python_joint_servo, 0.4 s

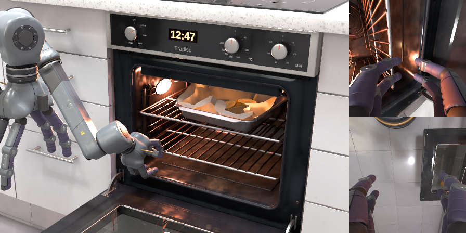R joints 104 2 -88 66 102 -98 -25, 678 124 783, 0 0 -100, 0 100 0, 151, tips 22 -87 176, 22 87 176, -22 87 176, -22 -87 176. L joints -63 120 10 88 54 -64 138, 568 776 500, 0 79 -61, 0 -61 -79, 32, tips 22 26 176, 22 -25 176, -22 -25 176, -22 26 176. Torso joints 288. Camera 1398 -568 1234, -45 82 -34, 87 49 1
right.servo_j([1.818, 0.037, -1.541, 1.156, 1.783, -1.705, -0.434])
right.gripper.move(0.151)
right.move_thumb(0.022, -0.087, 0.176)
right.move_index(0.022, 0.087, 0.176)
right.move_middle(-0.022, 0.087, 0.176)
right.move_ring(-0.022, -0.087, 0.176)
left.servo_j([-1.095, 2.102, 0.180, 1.530, 0.946, -1.115, 2.402])
left.gripper.move(0.032)
left.move_thumb(0.022, 0.026, 0.176)
left.move_index(0.022, -0.025, 0.176)
left.move_middle(-0.022, -0.025, 0.176)
left.move_ring(-0.022, 0.026, 0.176)
torso.move(0.288)

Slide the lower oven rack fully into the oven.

right.servo_j([1.818, 0.039, -1.541, 1.158, 1.783, -1.705, -0.432])
left.servo_j([-1.012, 2.112, 0.201, 1.707, 0.949, -1.264, 2.462])
left.gripper.move(0.094)
left.move_thumb(0.022, 0.058, 0.176)
left.move_index(0.022, -0.060, 0.175)
left.move_middle(-0.022, -0.060, 0.176)
left.move_ring(-0.022, 0.058, 0.176)
